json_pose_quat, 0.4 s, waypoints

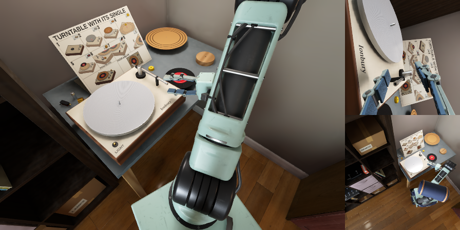R 435 -146 968, 73 64 -22, 17 15 97, 60. Base. Head -29 53. Camera -15 99 1441, 52 -29 -80, -49 -87 0
{"arm": {"position": [0.435, -0.146, 0.968], "rotation": [0.256, 0.323, 0.713, 0.567], "gripper": 0.060}, "base": [0.000, 0.000, 0.000], "head": [-0.512, 0.929]}

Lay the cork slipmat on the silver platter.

{"arm": {"position": [0.555, -0.230, 0.963], "rotation": [0.298, 0.366, 0.687, 0.553], "gripper": 0.085}}
